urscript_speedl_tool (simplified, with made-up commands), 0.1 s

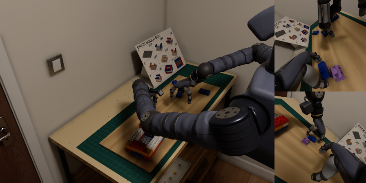R 203 746 1051, 0 100 0, -84 0 55, 80, tips 15 -1 124, 23 94 125, 7 94 125, -10 40 66, -21 39 60. L 45 814 1078, 0 100 0, -42 0 -91, 71, tips 15 -4 124, 23 -89 125, 7 -90 125, -10 -40 66, -21 -39 60. Camera 852, -2 55 84, 100 4 0

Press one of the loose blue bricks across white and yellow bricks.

right: speedl(in_tool([-0.192, 0.129, 0.001, 0.01, 0.00, 0.49]), a=5)
right: rq_move(42)
right: set_thumb([0.000, 0.000, 0.000])
right: set_index([0.000, 0.000, 0.000])
right: set_middle([0.000, 0.000, 0.000])
right: set_ring([0.000, 0.000, 0.000])
right: set_little([0.000, 0.000, 0.000])
left: speedl(in_tool([0.002, 0.006, 0.024, 0.00, 0.00, 0.00]), a=5)
left: rq_move(91)
left: set_thumb([0.000, -0.014, 0.000])
left: set_index([0.000, 0.016, 0.000])
left: set_middle([0.000, 0.014, 0.000])
left: set_ring([0.000, 0.000, 0.000])
left: set_little([0.000, 0.000, 0.000])
